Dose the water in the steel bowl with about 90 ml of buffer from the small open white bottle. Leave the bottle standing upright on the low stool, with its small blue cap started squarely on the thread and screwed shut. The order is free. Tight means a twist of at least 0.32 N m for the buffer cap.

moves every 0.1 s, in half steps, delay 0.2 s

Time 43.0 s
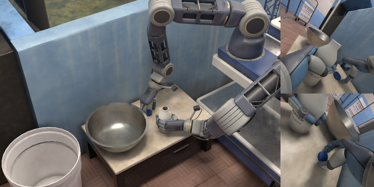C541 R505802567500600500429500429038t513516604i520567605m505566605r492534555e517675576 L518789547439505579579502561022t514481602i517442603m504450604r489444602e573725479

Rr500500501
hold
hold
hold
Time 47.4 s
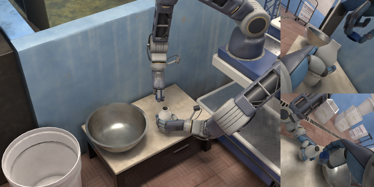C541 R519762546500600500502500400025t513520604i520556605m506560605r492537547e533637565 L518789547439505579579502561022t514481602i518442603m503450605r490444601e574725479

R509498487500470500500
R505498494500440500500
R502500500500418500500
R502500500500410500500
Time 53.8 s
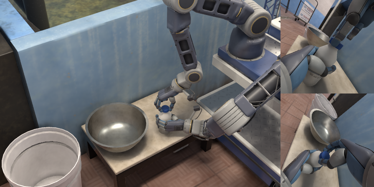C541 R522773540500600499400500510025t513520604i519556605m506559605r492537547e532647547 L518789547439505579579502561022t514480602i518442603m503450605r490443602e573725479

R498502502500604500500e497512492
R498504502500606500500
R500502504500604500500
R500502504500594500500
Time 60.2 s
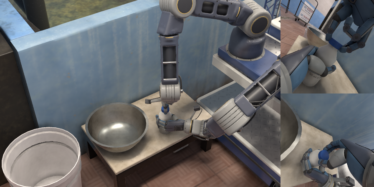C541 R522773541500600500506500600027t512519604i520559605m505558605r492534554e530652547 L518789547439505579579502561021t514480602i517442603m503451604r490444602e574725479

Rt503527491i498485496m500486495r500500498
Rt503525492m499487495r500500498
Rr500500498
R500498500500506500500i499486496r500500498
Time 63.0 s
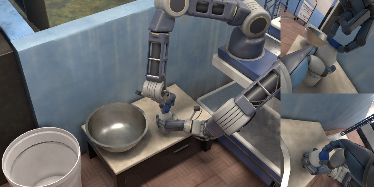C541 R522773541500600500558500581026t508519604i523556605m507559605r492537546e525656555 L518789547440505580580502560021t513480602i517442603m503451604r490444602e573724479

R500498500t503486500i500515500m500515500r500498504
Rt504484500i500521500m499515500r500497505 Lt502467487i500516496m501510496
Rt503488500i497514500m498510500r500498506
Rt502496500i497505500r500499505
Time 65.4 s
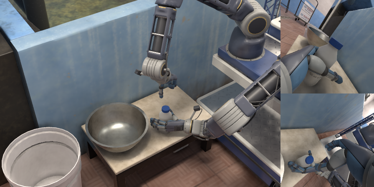C541 R522747541499600500559500581060t512503604i520576606m506576606r492534556e534636561 L518789547439505579579502561081t512511603i518410604m503411605r489410602e574725479

L505498494
L507498493
L507498491
L509498487
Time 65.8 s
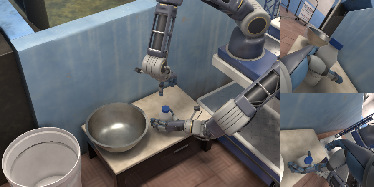C541 R522745541500600500559500580060t512503604i520576606m506576606r492534556e535635562 L518789546439505579579501561081t512511603i518410604m503411605r489410602e574725478

L516496480
L523494472
L532490461
L539486452
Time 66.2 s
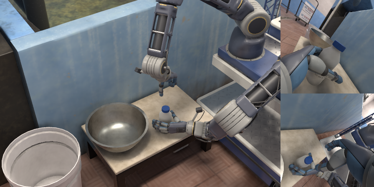C541 R522746541500600500559500580060t512503604i520576606m506576606r492534556e535635562 L521789543439505579579502562081t512511603i518410604m503411605r489410602e575724476

L544478444
L549470441
L546464443
L540462450
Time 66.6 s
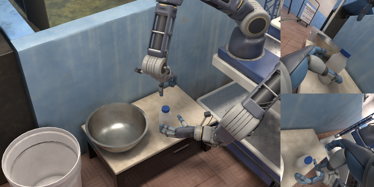C541 R522746541500600500559500580060t512503604i520576606m506576606r492534556e535635562 L530785532439505579579501561081t512511603i518410604m503411605r489410602e580718465

L528470465
L518480478
hold
hold
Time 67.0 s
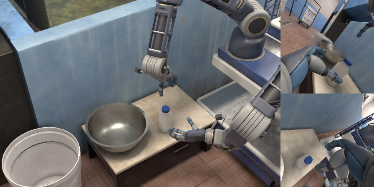C541 R522746541500600500559500580060t512503604i520576606m506576606r492534556e535635562 L537778522439505579579501561081t512511603i518410604m503411605r489410602e584711458

L500498500
hold
hold
hold
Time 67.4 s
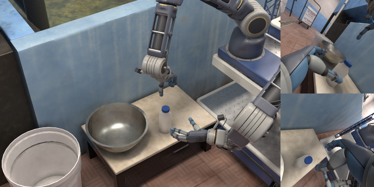C541 R522746541500600500559500581060t512503604i520576606m506576606r492534556e535635562 L538778521439505579579501561081t512511603i518410604m503411605r489410602e585710458

hold
hold
hold
hold
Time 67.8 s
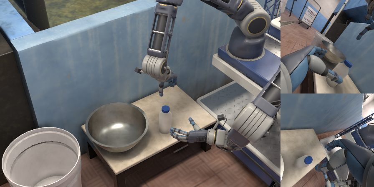C541 R522746541500600500559500581060t512503604i520576606m506576606r492534556e535635562 L538778521439505579579501561081t512511603i518410604m503411605r489410602e585710458

hold
hold
hold
hold
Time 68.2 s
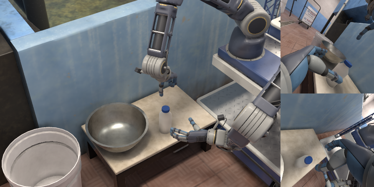C541 R522746541500600500559500580060t512503604i520576606m506576606r492534556e535635562 L538778521439505579579501561081t512511603i518410604m503411605r489410602e585710458

hold
hold
hold
hold
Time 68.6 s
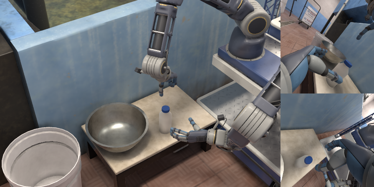C541 R522746541500600500559500580060t512503604i520576606m506576606r492534556e535635562 L538778521439505579579501561081t512511603i518410604m503411605r489410602e585710458

done
